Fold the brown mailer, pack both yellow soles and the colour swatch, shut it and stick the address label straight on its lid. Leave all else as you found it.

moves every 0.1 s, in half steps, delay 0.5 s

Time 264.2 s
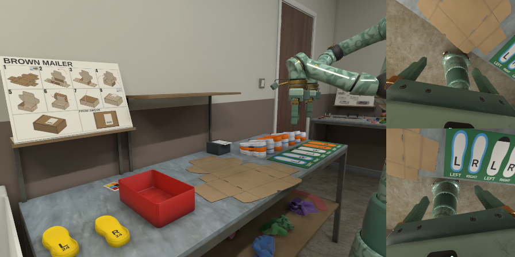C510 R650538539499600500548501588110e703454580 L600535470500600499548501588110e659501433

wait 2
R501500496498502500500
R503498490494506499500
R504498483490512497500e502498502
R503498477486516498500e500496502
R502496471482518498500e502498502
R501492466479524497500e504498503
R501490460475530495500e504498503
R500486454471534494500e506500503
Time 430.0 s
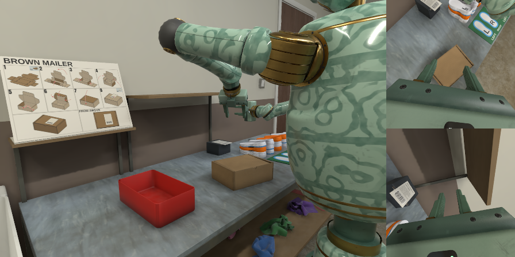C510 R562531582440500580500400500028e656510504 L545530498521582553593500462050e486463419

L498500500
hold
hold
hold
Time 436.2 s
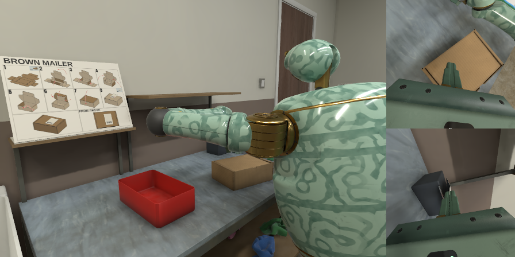C510 R549579597439500579500400500000e636577505 L539573502522582553593500462000e473525426

R528470406498504498500
R529470401498504500500
R530472405500506500500e537524477
R527476416500506500500
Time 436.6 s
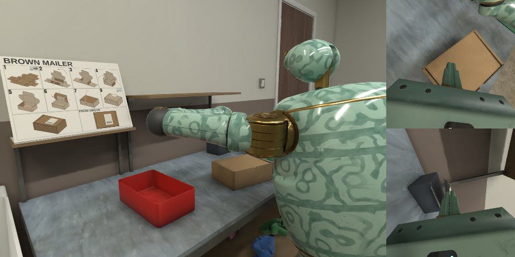C510 R553572587441501581499400501000e647576507 L539573502522582553593500462000e473525426

R518480435500504500500
R513486458
R508492481
R503496494
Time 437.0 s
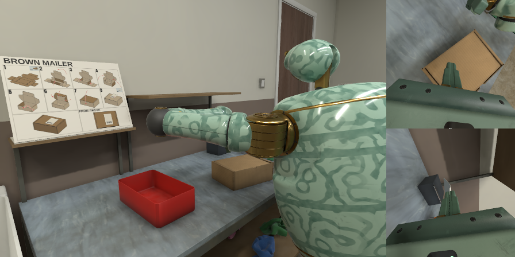C510 R560567566444503583498400502000e658582502 L539573502522582553593500462000e473525426

hold
hold
hold
hold
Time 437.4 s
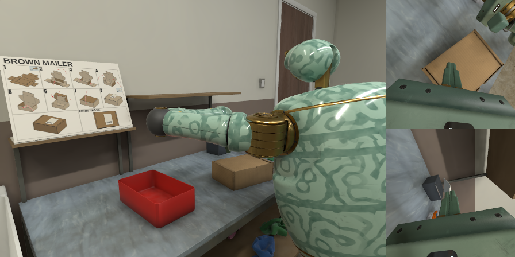C510 R562565558445503583498400502000e660585499 L539573502522582553593500462000e473525426

R500498500
hold
hold
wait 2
R500500500
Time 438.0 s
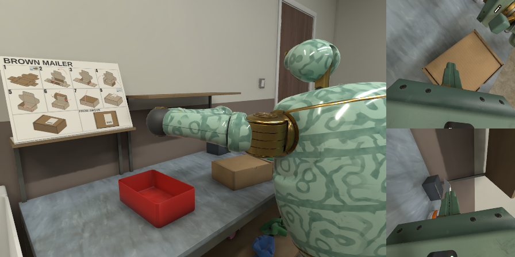C510 R562565558445503583498400502000e660585499 L539573502522582553593500462000e473525426

Re499492496 L500500498e502498498
Re501486492 Le504494497
Re503482490 Le505490495
R502502498e502480488 L502502500e506490497
Re502476486 Le507490495
Re502474484 Le507488493
Re502470482 L500500498e507484493
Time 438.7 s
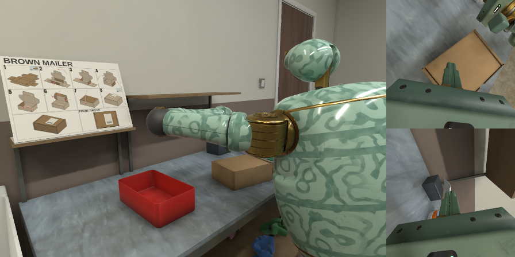C510 R562565559445503583498400502000e660583499 L539573502521582553593500462000e473525426

Re500468482 Le509484493
Re499466480 Le509482493
Re497466480 Le511482492
R502502498e497466480 Le511480492
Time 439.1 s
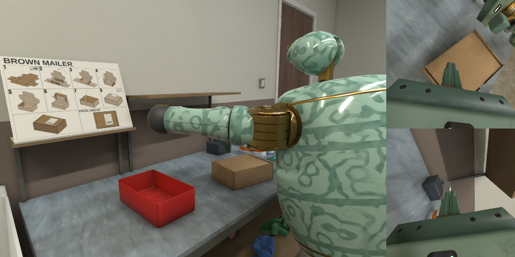C510 R562565559445503583498400502000e661578496 L540573502522582553593500462000e474522425

Re495466480 Le511482492
Re493466481 Le511482492
Re493466481 Le511480492
Re491466481 Le511480494
